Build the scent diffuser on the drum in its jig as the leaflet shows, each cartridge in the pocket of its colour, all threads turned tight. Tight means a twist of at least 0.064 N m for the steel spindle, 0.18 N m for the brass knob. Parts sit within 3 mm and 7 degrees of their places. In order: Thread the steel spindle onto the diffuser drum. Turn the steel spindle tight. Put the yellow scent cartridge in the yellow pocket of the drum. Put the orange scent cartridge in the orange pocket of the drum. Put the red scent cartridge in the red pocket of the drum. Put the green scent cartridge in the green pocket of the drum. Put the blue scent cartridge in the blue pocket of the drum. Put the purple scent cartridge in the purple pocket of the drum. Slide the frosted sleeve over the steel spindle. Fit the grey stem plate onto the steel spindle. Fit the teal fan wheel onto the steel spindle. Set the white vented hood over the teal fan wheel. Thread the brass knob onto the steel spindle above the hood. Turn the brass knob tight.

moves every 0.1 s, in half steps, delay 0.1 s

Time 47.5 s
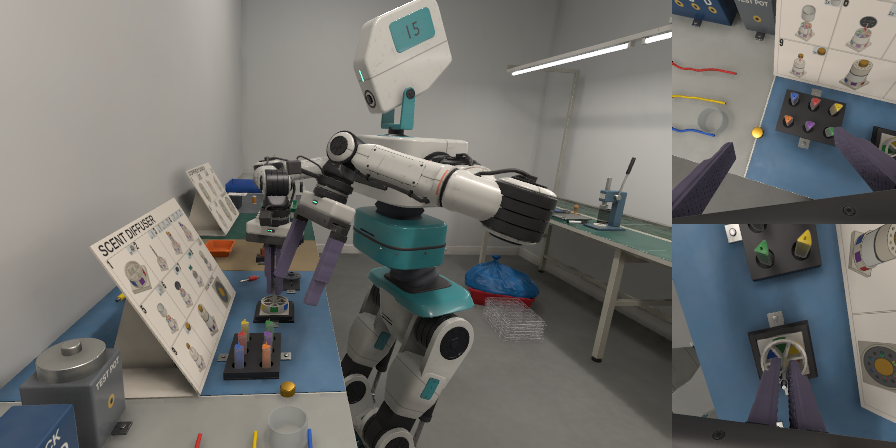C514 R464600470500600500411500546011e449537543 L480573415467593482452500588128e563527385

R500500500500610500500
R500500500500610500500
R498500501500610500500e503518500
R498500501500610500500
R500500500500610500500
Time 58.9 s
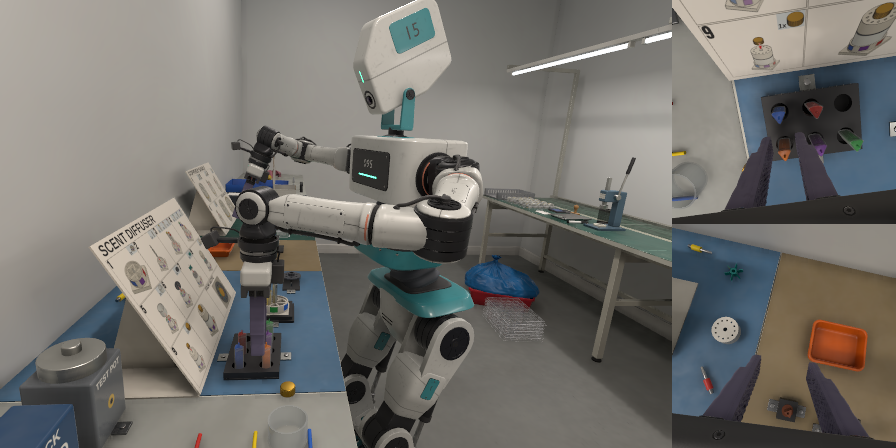C514 R420572557463593494484500599059e467523632 L465603411500600500490500599030e538537391

hold
hold
hold
hold
L500494500
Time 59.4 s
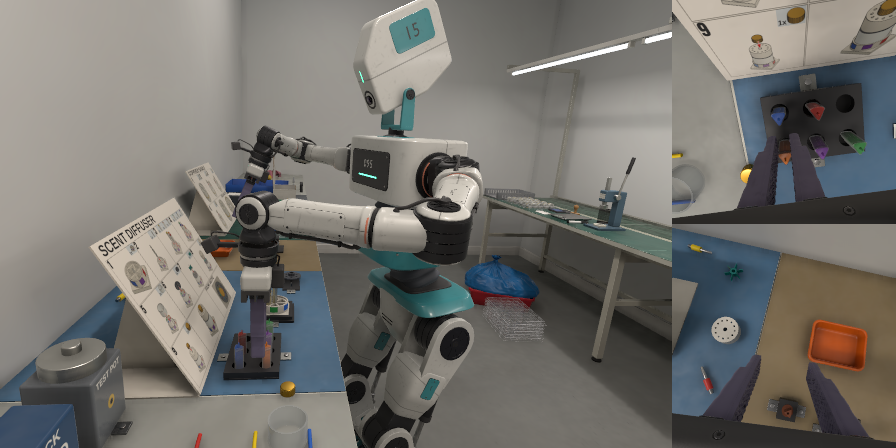C514 R420572557463593494484500599059e467523632 L465604411500600500490500599016e538538391

L498474501
L494450505500502500500
L476432522500510500500e471466508
L459424542499518498500e446464521
L452424559499522498500
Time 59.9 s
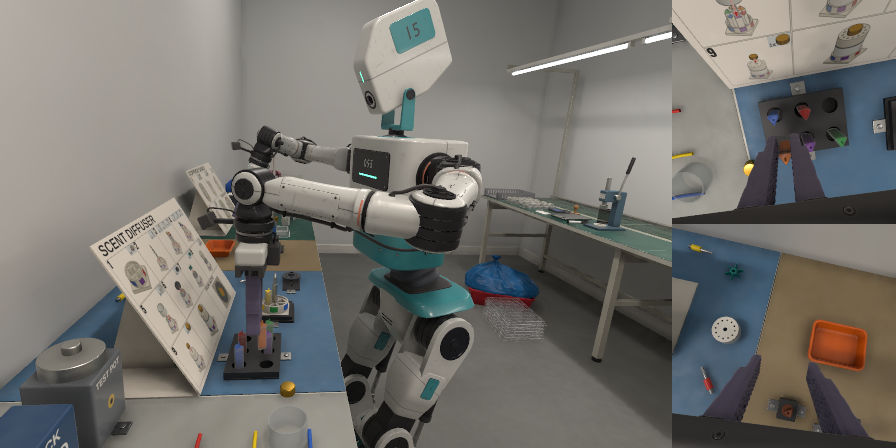C514 R420572557462593494484500599059e467523632 L461592414500600500495500600016e535533392

L452428574500526500500
L469442591500528500500
L491460605500528500500
Re500502500 L509478612500526500500e467470526
L518492615500524500500e470472527
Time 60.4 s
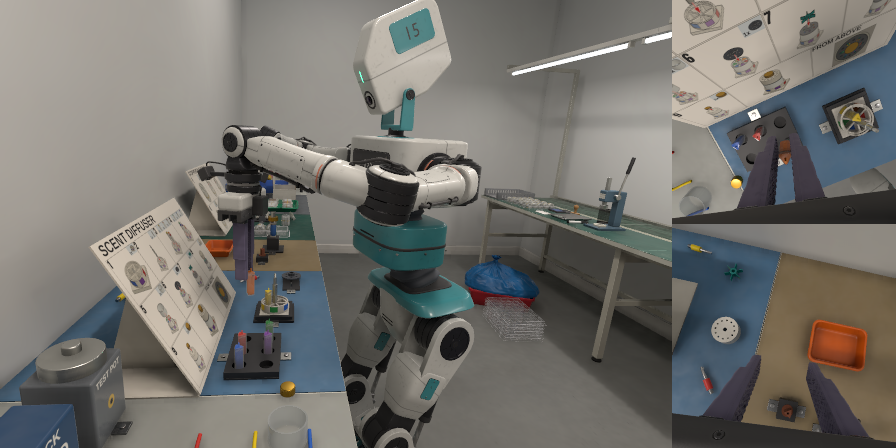C514 R420572557463593494484500599059e467523632 L454576439500600499521501598016e518526402

L518506610502522499500
L511520605502520499500
L506534594503518500500
L502540582503516500500
L498534558502510499500
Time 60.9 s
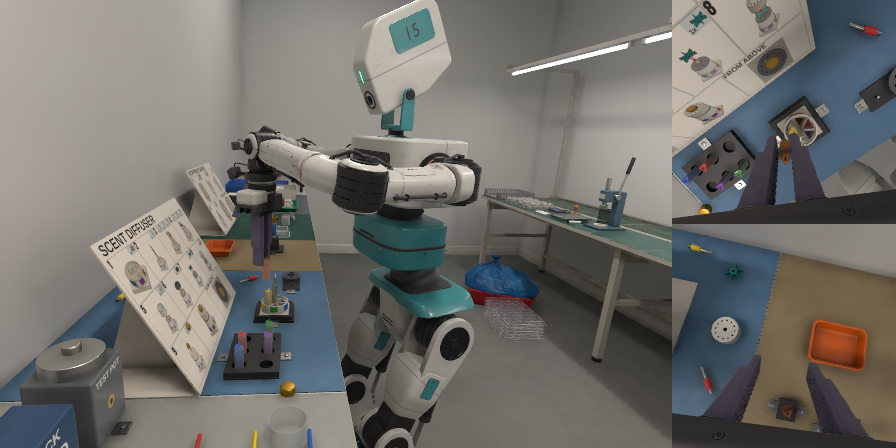C514 R420572557463593494484500599059e467524631 L457582469500600500541500591016e506525414

L496526535500506500500
L497514517
hold
hold
hold
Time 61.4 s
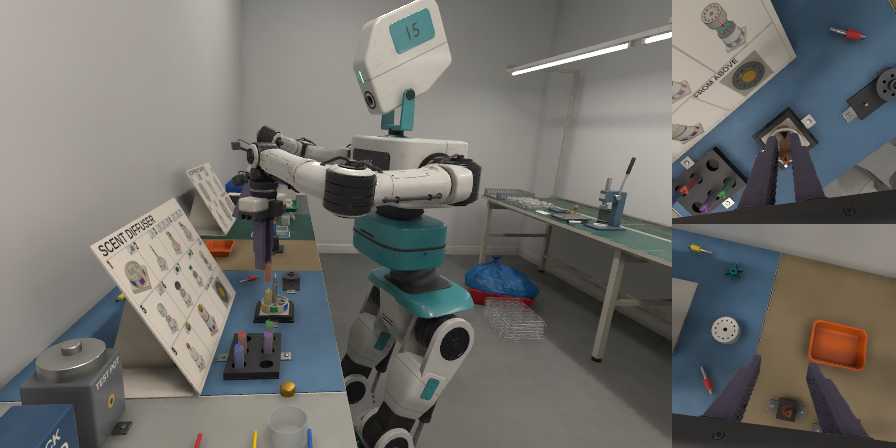C514 R420572557463593494484500599059e467524631 L456585474500600499543500590016e503527417

hold
hold
L500500497
hold
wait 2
L503512498500498500500
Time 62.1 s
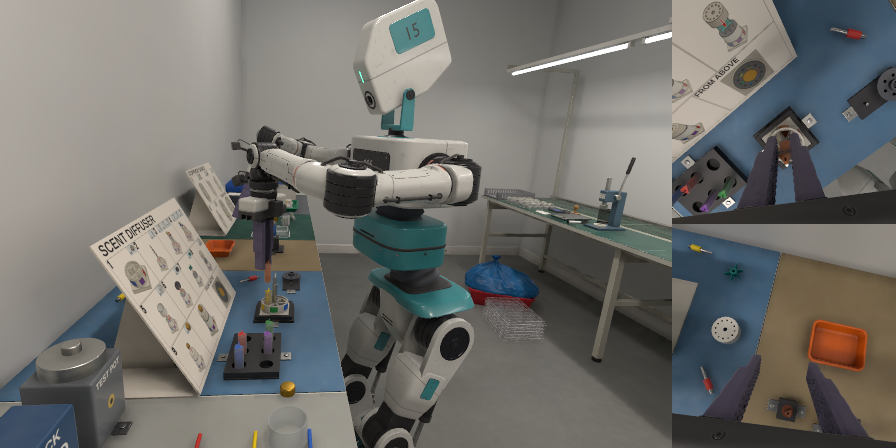C514 R420572557463593494484500599059e467524631 L456585474500600500543500590016e504527416

L504524495501496502500
L502538496503496500500
L502548499
L500540500
L500528500
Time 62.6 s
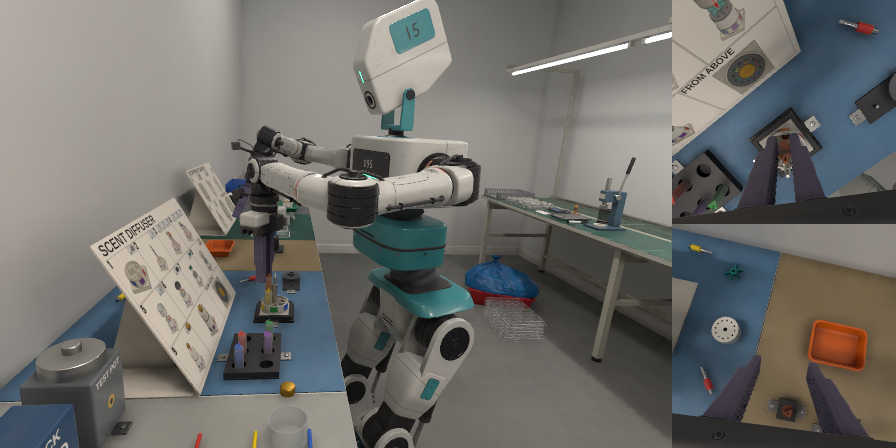C514 R420572557463593494484500599059e467524631 L457595473500600501541499591016e505531415

L500520500
L500518500
L500518500
L500516500
L500510500
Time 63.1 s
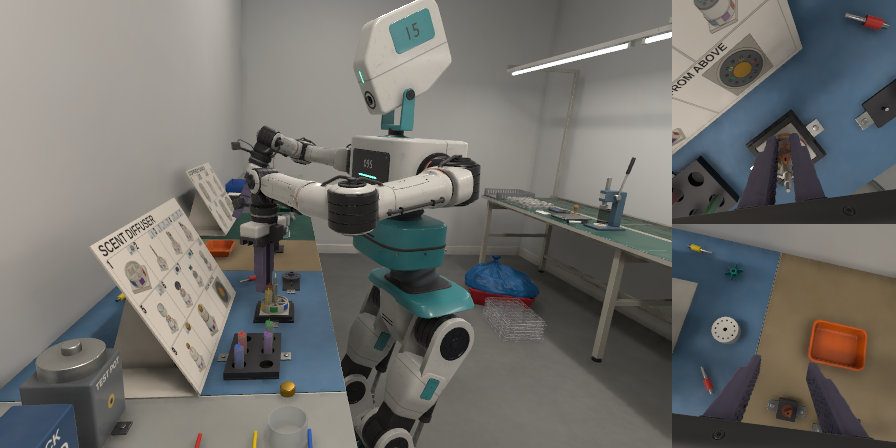C514 R420572557463593494484500599059e467524631 L457600473500600501541499591016e505534415

hold
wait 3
L500500500500500500510
L500500500500500500509
hold
hold
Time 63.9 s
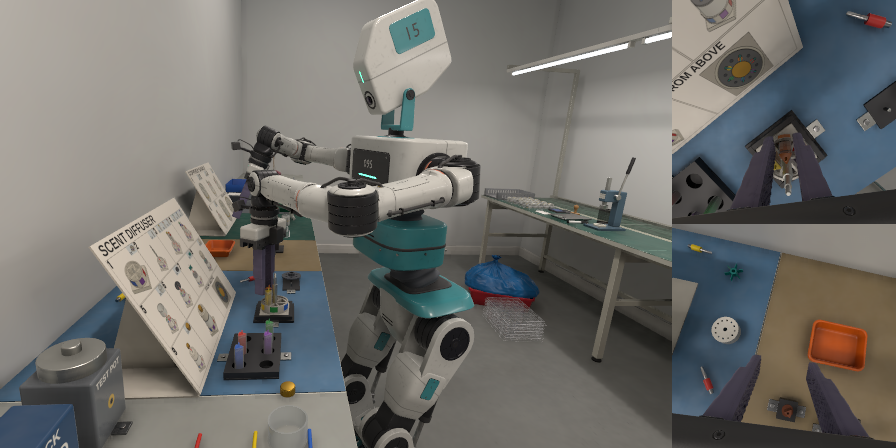C514 R420572557463593494484500599059e467524631 L457601473500600501541499591026e505535415

L500496500
L500472497500498500500
L500444493498494501505
L497426468497484500500
L493428439499474498500
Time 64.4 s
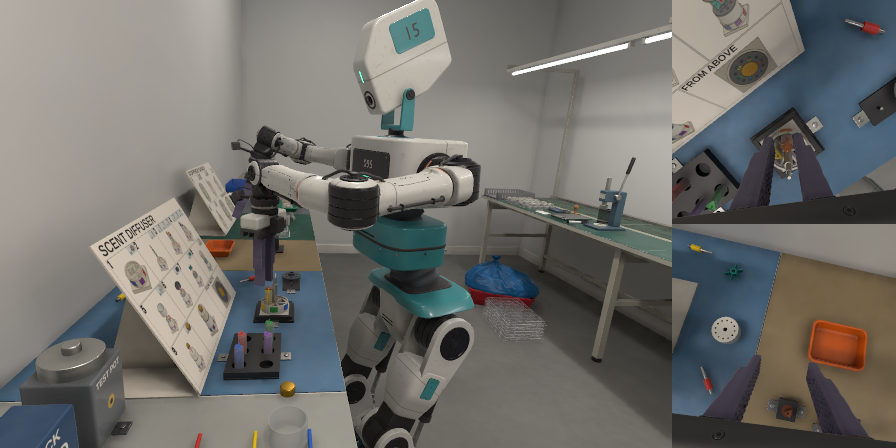C514 R420572557463593494484500599059e467524631 L457590470499600500535501594025e506529414

L489468407502468499500
L487510386500468500500
L486530377499470498500
L486530377499470498500
L488528381500470500500
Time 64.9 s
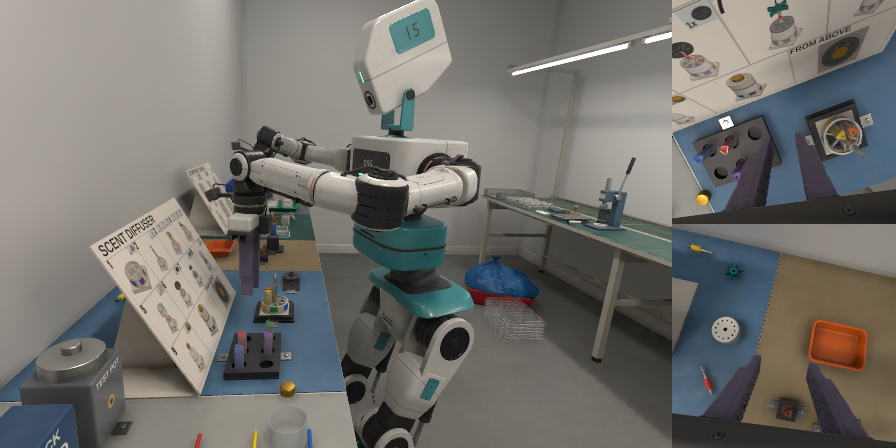C514 R420572557463593494484500599059e467524632 L453590440501600500506500600030e518529402

L489528389498474501500
L490526421498480501500
L495524455498488501500
L498514480
hold
